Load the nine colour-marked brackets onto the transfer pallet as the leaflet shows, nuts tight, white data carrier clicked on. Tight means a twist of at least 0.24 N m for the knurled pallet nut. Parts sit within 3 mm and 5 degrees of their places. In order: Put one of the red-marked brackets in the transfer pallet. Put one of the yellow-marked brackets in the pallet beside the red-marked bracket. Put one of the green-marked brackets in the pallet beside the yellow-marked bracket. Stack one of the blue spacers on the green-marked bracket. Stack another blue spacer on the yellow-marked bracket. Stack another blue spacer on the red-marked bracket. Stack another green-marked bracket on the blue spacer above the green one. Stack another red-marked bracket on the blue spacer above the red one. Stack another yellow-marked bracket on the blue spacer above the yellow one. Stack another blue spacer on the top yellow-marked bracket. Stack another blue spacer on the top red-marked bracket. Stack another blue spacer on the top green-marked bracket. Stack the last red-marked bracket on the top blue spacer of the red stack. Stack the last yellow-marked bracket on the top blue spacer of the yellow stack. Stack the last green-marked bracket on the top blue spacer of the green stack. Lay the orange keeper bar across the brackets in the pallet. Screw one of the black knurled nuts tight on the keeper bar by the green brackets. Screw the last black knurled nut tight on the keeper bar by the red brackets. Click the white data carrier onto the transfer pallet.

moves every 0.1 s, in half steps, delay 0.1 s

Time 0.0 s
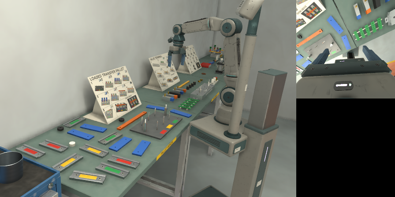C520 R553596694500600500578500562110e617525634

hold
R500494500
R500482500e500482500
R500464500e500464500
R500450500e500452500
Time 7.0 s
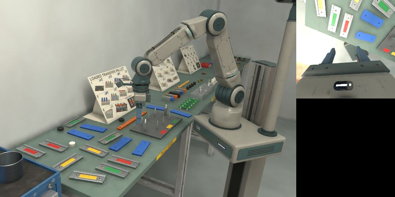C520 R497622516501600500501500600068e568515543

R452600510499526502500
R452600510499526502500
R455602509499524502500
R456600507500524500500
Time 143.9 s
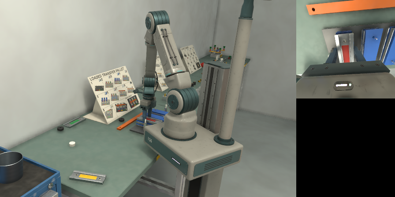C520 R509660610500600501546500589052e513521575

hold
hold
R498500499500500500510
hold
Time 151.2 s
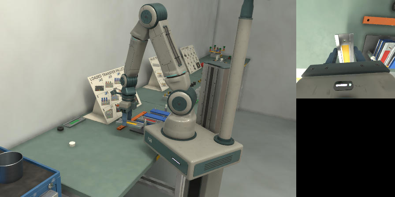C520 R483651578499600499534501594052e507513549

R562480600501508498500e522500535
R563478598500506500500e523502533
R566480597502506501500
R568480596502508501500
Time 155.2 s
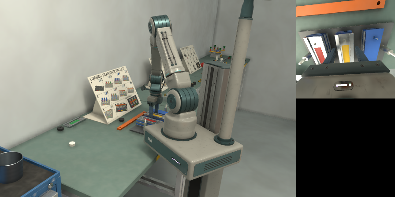C520 R519661630500600500547500588062e516526586

R498492499
R491474496499500502500
R474458489499496502500
R447452478500486500503
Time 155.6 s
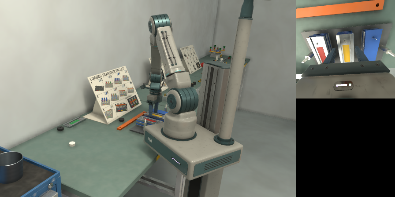C520 R517656629499600500546500589062e516523582

R421460467500476500516
R402478459500468500500
R397496457500464500506
R393504455500462500500
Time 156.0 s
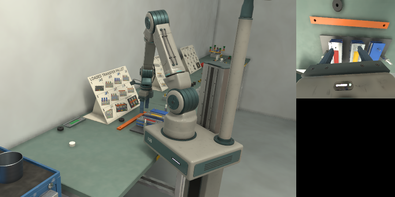C520 R501651623499600500530500595084e512520574

R393508455500462500500
R393508455500462500500
R395510456500462500500
R395508456500462500500
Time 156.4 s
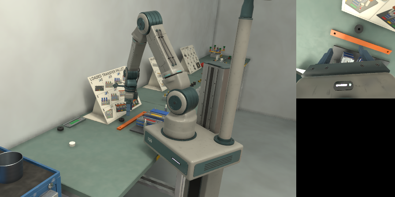C520 R477653613500600500501500600084e501522568

R395508456500462500500
R395508456500462500500
R393510455500460500500
R392510457500460500500
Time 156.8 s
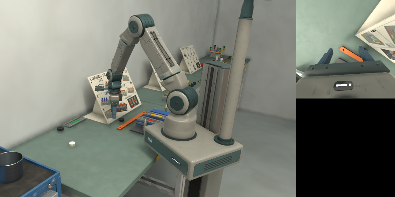C520 R458654605500600500477500597084e494525565

R392508457499462502500
R393508460499462502500
R393510461500462500500
R391510465500462500500
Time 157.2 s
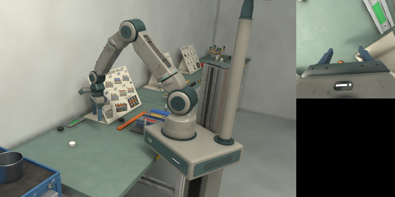C520 R433656596500600500448500586084e482533561

R390510467500462500500
R389510471499462502500
R391510480499462502500e448560494
R400510495500466500500e453564498
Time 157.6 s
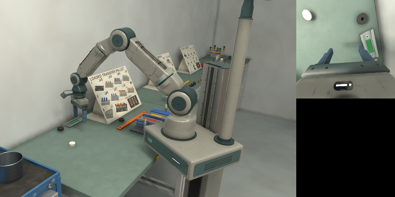C520 R414658590500600499430501571084e475541560

R424510516502470501500
R457508541501474503500
R486508566499476502500
R504514580499478502500
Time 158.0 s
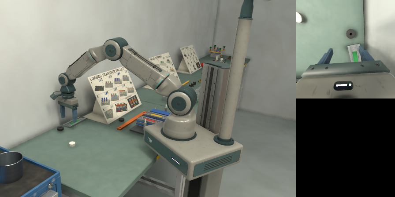C520 R401660597500600500415500553084e467554565

R510522576500480500500
R510526554
R504524528
R501514509
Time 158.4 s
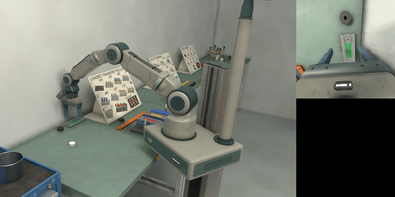C520 R402664608501600500411501546084e468559572

hold
hold
R505516504
R508532506
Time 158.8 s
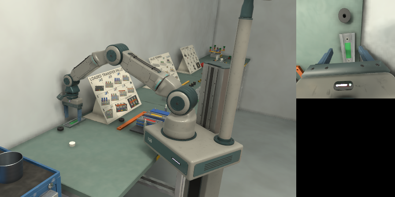C520 R402666609500600500411500546084e468561573

R508540506
R504534502
R500524500
R498512499
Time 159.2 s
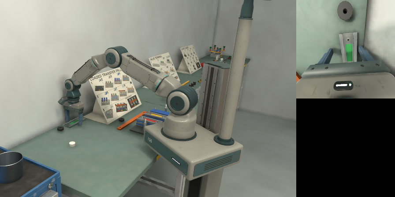C520 R403673610500600500411501546084e467564574

R500504500
hold
hold
R500500500500498500460
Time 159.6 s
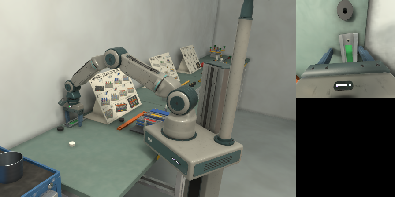C520 R403674610500600500411500546084e466565574

R500500500500498500460
R500500500500500500460
R500500500500500500490
R499496497500500500490
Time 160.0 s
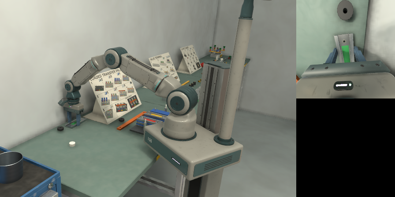C520 R403674610500600500411500545052e466565574

R498478490500500500490
R495458476
R487442449
R479440420
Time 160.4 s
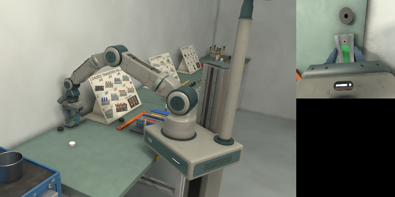C520 R402667605500600500411500545052e467560571

R476448403
R481458405500502500500
R504466428500508500500
R531470452500516500500
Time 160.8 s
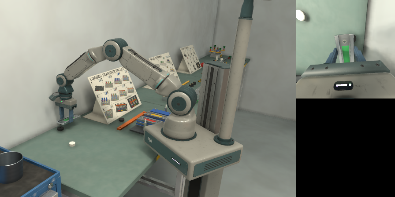C520 R398659588500600500411500546052e467553562

R568472483500524500500
R594476509500532500500
R610480533500536500500
R612484543500536500500
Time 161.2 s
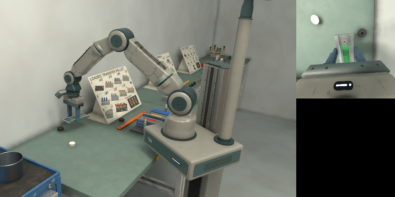C520 R413654586499600500421500562052e473541557

R610488548501536498500
R607490551501536498500
R606492553498536499500
R605492555500536500500
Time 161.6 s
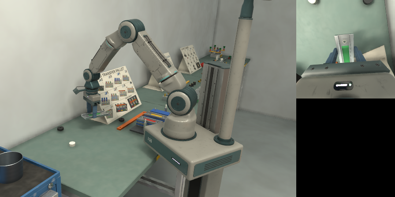C520 R435652596500600500440499580052e484531560

R606492557501536498500
R603492559501536498500
R603494559498536499500
R603494559500536500500
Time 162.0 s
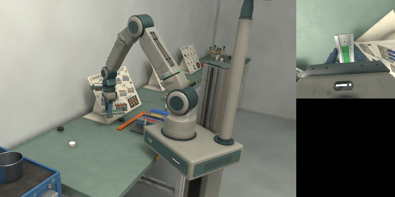C520 R456651607500600500462500592052e494525564

R603496559500536500500
R601494560501536498500
R603494560501536498500
R603494560501536498500e530496526
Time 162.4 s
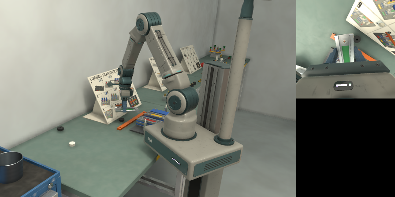C520 R477650619500600500486500599052e503523570

R603496559500536500500e531500528
R603496560500536500500
R603496560500536500500
R603494560501536498500
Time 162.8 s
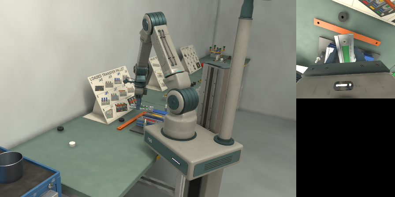C520 R501649633500600500515500599052e511522578

R601496560501536498500
R600500557500534500500
R593508556500532500500
R584516548500528500500
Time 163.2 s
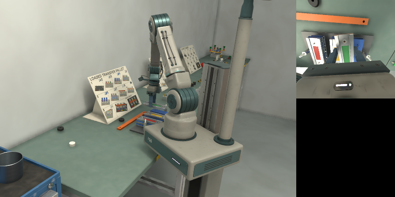C520 R518649643500600500536500593052e517524583

R558524533501518498500
R532526518501510498500
R510518506
hold
